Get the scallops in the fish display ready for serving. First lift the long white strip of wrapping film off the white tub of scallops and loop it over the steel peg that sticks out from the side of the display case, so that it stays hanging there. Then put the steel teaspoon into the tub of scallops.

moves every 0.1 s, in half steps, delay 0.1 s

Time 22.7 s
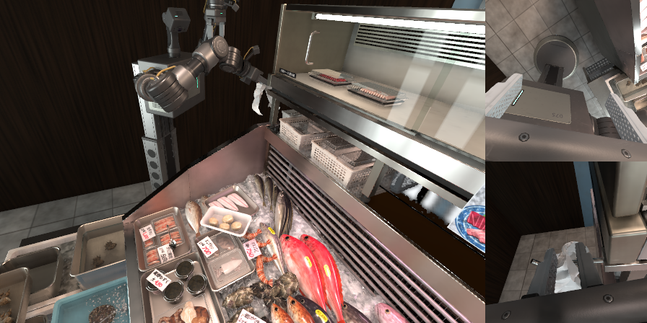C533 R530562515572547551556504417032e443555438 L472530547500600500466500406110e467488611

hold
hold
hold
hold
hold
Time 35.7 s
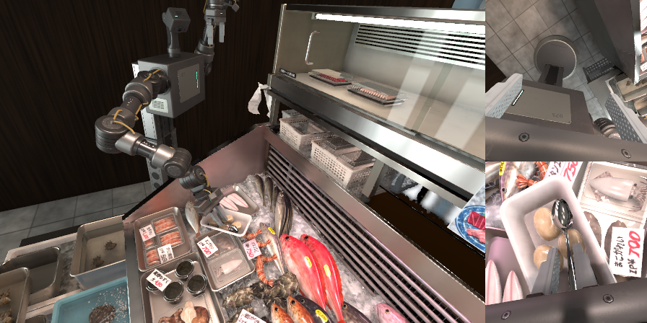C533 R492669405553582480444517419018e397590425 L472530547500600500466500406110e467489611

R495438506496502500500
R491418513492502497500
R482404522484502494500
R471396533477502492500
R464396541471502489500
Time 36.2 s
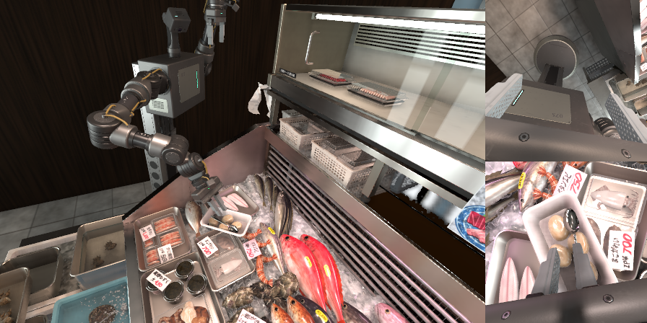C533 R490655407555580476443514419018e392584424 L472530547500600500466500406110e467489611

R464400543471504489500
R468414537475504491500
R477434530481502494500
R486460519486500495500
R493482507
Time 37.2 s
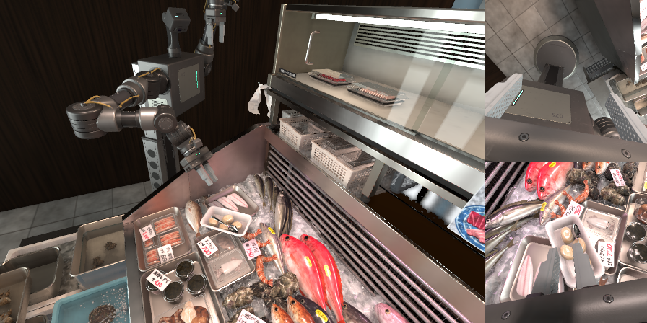C533 R481631417561566457442500419018e381578425 L472530547500600500466500406110e467489611

R502500502
hold
hold
hold
hold
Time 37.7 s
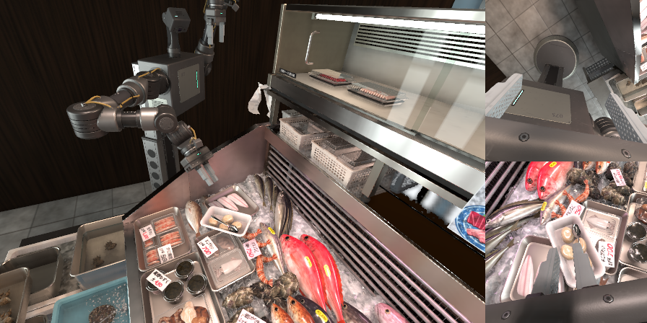C533 R481631417561567457442500419018e381578425 L472530547500600500466500406110e467489611

hold
hold
hold
hold
hold
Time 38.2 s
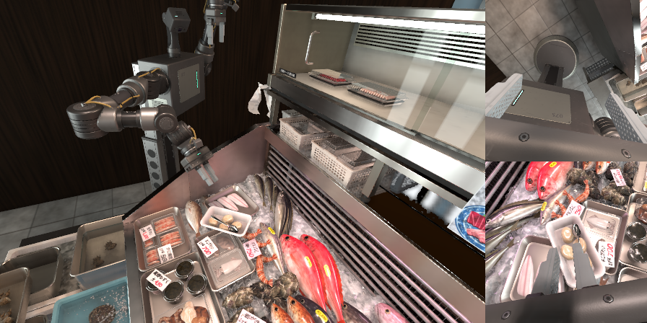C533 R482631417561567457442500419018e381578425 L472530547500600500466500406110e467489611

hold
hold
hold
hold
hold
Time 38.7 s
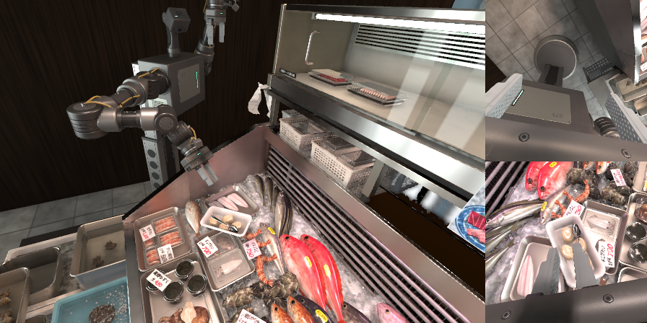C533 R482631417561567457442500419018e381578425 L472530547500600500466500406110e467489611

hold
hold
hold
hold
hold
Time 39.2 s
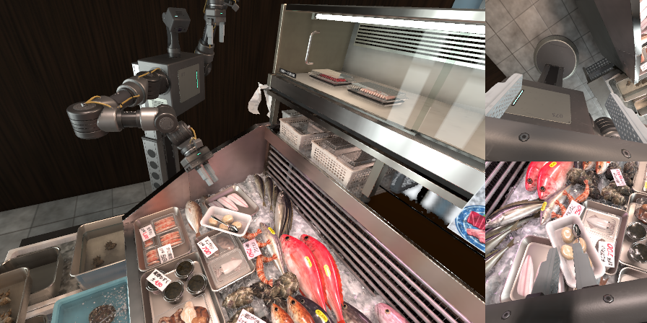C533 R481631417561567457442500419018e381578425 L472530547500600500466500406110e467489611

done
